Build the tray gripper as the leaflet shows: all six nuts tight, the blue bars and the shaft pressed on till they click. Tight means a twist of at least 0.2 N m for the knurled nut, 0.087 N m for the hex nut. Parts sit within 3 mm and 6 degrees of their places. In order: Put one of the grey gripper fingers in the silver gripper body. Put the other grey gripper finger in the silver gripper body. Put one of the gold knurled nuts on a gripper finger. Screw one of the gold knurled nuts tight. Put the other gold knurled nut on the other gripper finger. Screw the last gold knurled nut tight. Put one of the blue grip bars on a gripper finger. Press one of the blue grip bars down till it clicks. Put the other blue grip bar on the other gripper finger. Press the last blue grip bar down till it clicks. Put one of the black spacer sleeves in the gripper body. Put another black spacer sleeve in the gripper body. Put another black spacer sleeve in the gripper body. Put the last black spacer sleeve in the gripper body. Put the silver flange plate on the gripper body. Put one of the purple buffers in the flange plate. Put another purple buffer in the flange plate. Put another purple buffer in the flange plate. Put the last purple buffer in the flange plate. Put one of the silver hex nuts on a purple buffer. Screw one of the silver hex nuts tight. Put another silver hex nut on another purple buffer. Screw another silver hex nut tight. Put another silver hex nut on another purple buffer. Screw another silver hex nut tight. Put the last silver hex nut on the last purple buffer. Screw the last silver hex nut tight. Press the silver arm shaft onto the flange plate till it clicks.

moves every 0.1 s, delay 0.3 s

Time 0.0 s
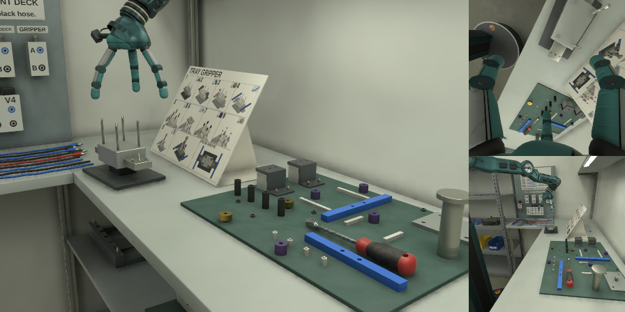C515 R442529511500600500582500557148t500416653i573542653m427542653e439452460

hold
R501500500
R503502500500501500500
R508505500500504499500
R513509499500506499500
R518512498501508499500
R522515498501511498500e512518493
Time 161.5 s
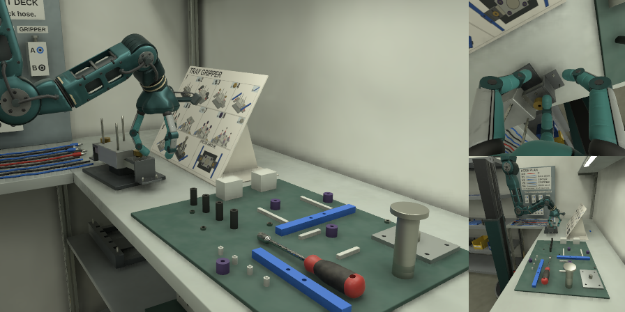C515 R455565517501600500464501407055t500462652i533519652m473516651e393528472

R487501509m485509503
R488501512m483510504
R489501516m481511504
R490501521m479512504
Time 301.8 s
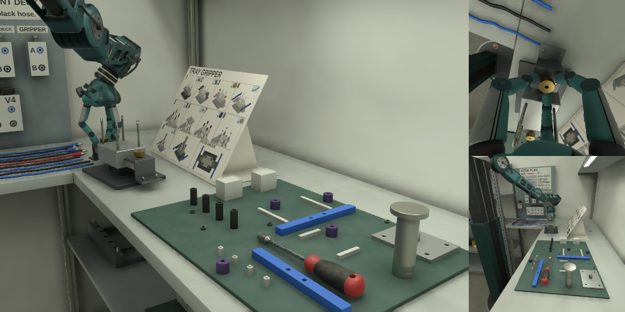C515 R412566556500600500590500543033t500475652i521512652m479512652e418494500

Rt500502500i498499500m501499500
Rt500505500i496498500m503498500
hold
Rt500505500i496498500m503498500
Rt500505500i496497500m503498500
Rt500505500i499500500m503498500
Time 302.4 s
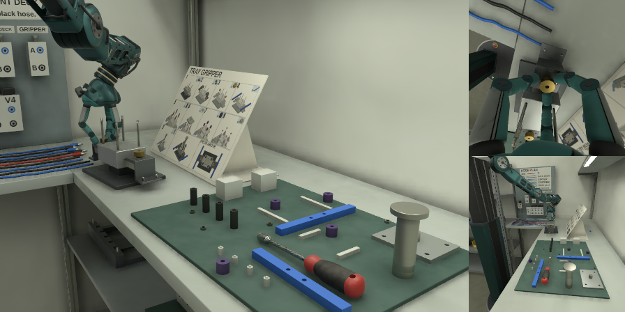C515 R412566556500600500590500543030t500477652i520512652m479512652e418494500

R501500500t500501499i499499499m500500501
Rt500512494i483490491m515491492
Rt500524485i469482478m529483479
R500500500500501500500t500532479i461478467m537479468
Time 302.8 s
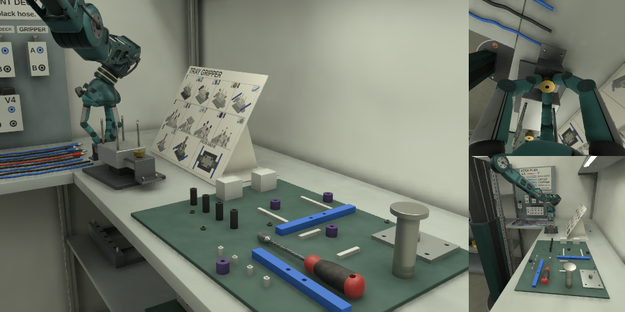C515 R412566556500600500590500543023t500482653i518510653m482510652e418494500

R500499500500506500500t500530481i465480471m534481472
R500499499500510500500t500523487i471483480m528484481
R500499499500512500500t500525485i470482477m530483478
R500499500500513500500t500528482i466480473m533481474
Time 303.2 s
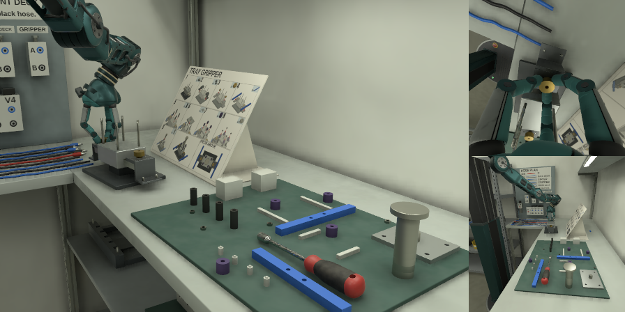C515 R412567556500600500590500543019t500483652i516509652m484509651e418493500

R500499500500514500500t500531479i464479469m535480470
R499499500500514500500t500532479
R499499500500514500500i464479470m534480471
R499499501501514500500
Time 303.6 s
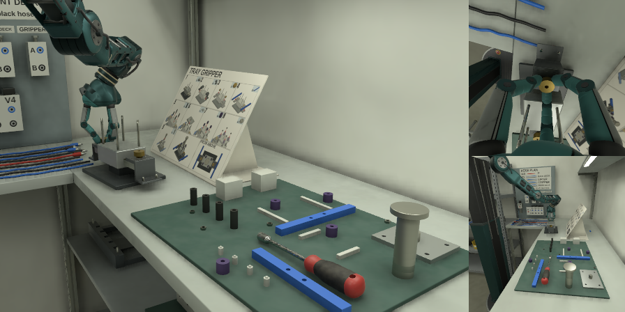C515 R412567556500600500596500528019t500482652i515509651m485509651e418497497

R500499501501510499500
Rt500529481i462478469
R501499502500501500500
hold
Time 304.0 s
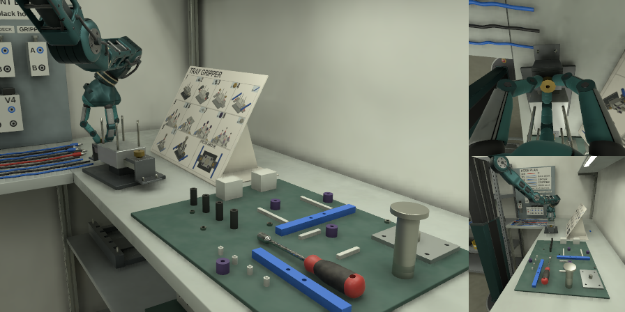C515 R412567555500600500599500510018t500484651i517510652m485508651e418502493

hold
R501499502500505500500i462477468m533481472
R501499502500509500500
R501499502500511500500
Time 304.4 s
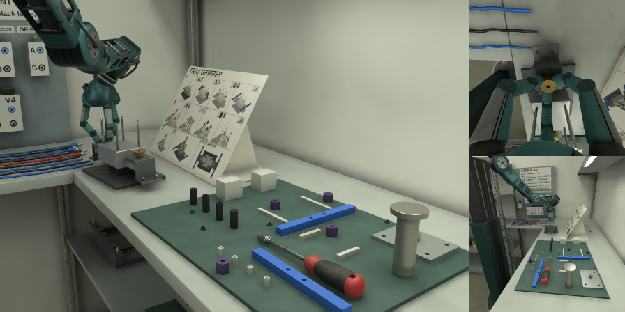C515 R412567555500600500600500507018t500484651i517510652m486508650e418503492

R502499502500510500500
R502499502500509500500
R502499501500507500500
hold
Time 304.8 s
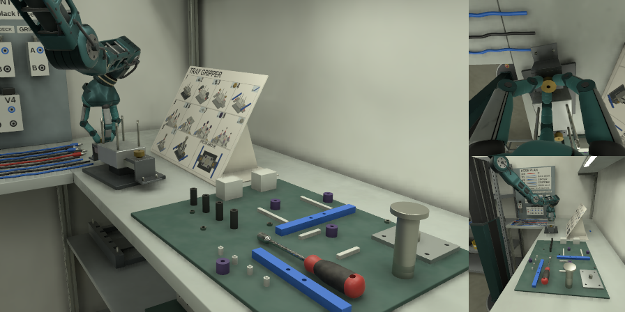C515 R412567555500600500600500498018t500485651i517510652m486508651e417504491

hold
R503499502t500521488i469481478m527485481
Rt500508496i488493494m510494495
Rt500499500i500500501m500500501
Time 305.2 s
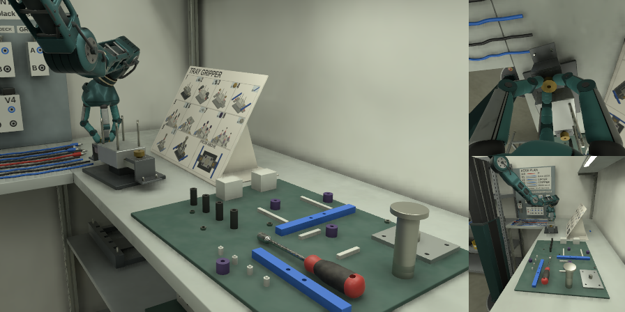C515 R412567555500600500600500491018t500485651i518510652m486508651e417506489

R503499502500499500500t500499500i501500500m499501500
R503500502500486500500t500499500i501501500m499501500
R502501501500474500500t500499499i502501499m499501499
R501500501500479500500t500495499i504503499m495503499
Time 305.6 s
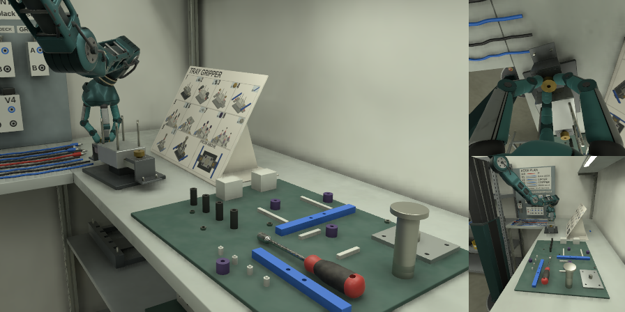C515 R412566555500600500600500491022t500483651i519511653m484509652e417506489

R500500500500491500500t500493500i504502500m494504500
Rt500493501m493504501
Rt500496501m497502501
Rm498501501
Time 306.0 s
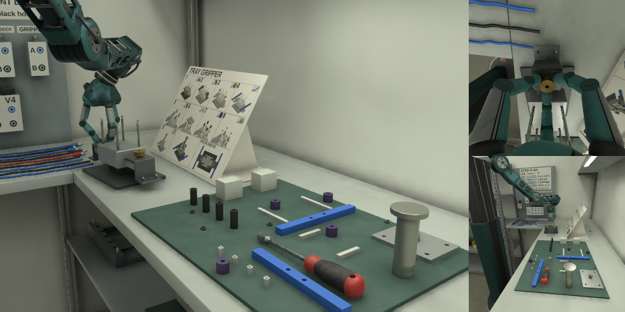C515 R412566556499600500599501516029t500479651i521512652m481511651e418501494

R501499500t500496501i503502500m495503502
R501490500
R501479500t500497500m494504501
R500470500502499500500m498501500
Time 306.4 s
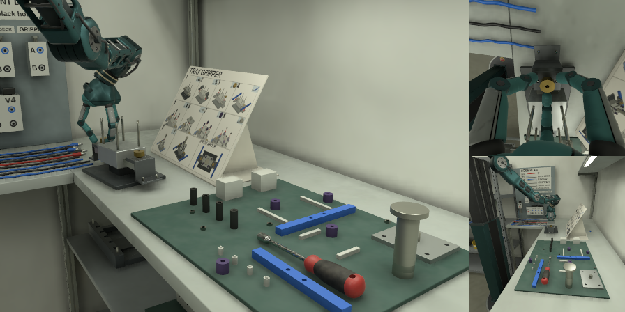C515 R412566556500600500599500516036t500473652i523513653m478513651e418500494

R500466500504500499500
R500472500509500499500m501499500
R501479499514501500500
R506482495516503500500
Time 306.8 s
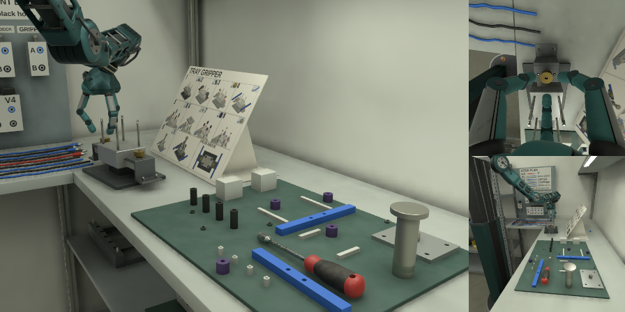C515 R412557556500600502599500517045t500470652i526515653m472516653e418501493

R511482491515506500500
R520485484511511500500
R528488478507515501500
R533492474502518502500
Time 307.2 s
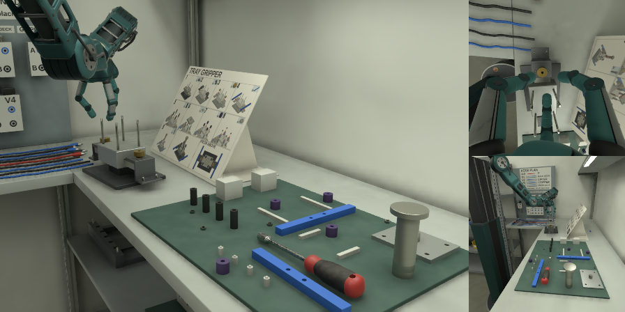C515 R414547555501598521599496513044t500470652i526515653m473515653e417509486

R534496473499519503500
R533498472498520503500
R531499470498520503500
R528499469497519503500
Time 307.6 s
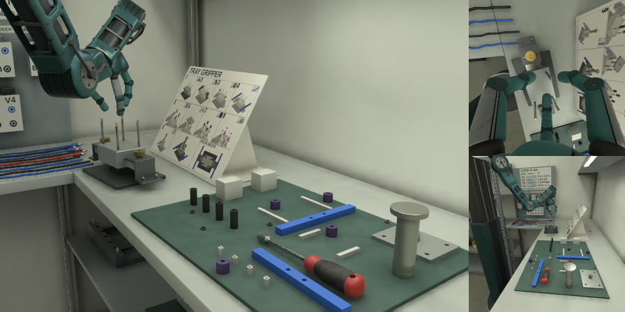C515 R425543546505596528600497491044t500470652i526515653m474515653e420517474

R526500469497519503500
R525500469497519503500
R524501468497519504500
R522502468496519504500
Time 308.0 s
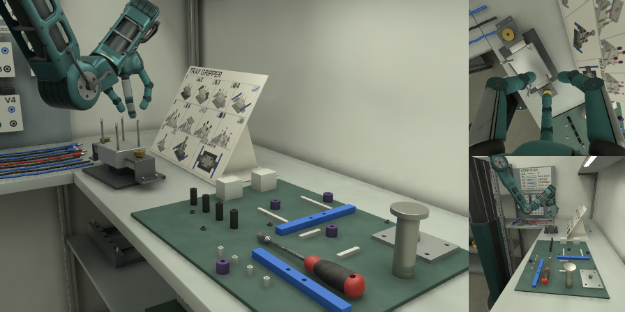C515 R438542534508597524593502464044t500470652i526515653m474515653e423521465

R521502469496519503500
R520503470495519503500
R519504471495519503500
R519505472495519504500
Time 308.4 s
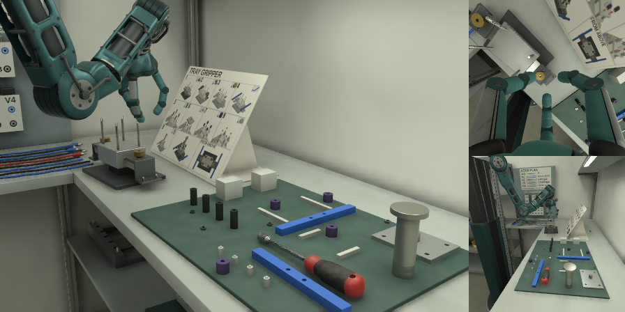C515 R447543520508598517579504439044t500470652i526515653m474515653e424523456

R519506474495519504500
R520508475495519504500
R520510475496519504500
R522513475496519503500
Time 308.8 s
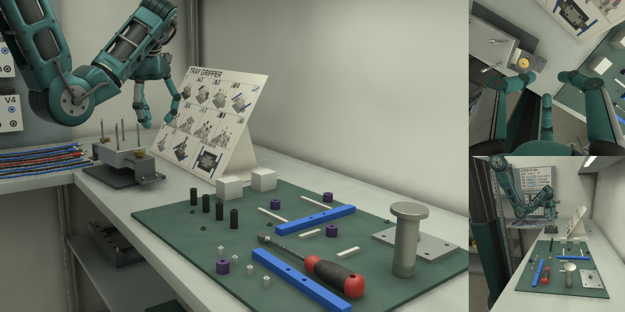C515 R455545508506599509560504420044t500470652i526515653m474515653e424525450

R524516476497519503500
R528520476498519502500
R533523476498519501500
R539525476499519500500
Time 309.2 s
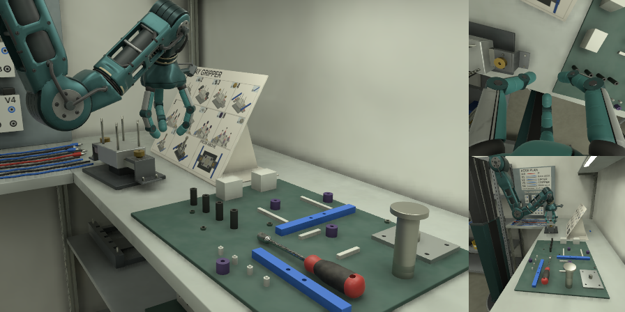C515 R464549497502600502535502406044t500470652i526515653m474515653e424526446

R545524476499518500500
R549521478500516499500
R551517479500515499500
R552512479500514499500
